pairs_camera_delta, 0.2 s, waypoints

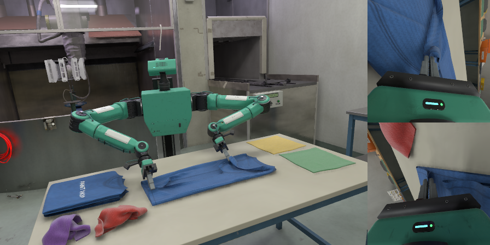R -145 301 1134, 32 78 -54, -17 61 77, 4. L 252 203 1355, 36 76 -54, -32 -44 -84, 3. Base. Camera 1383, -7 -97 -23

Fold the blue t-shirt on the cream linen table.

R: position x=+0 y=+0 z=+0 rotation rx=+0.1 ry=+0.0 rz=+0.0 grip=+18 | L: position x=+0 y=+0 z=+0 rotation rx=+0.0 ry=-0.5 rz=-0.1 grip=+19 | base forward=+0 left=+0 turn_left=+0.0
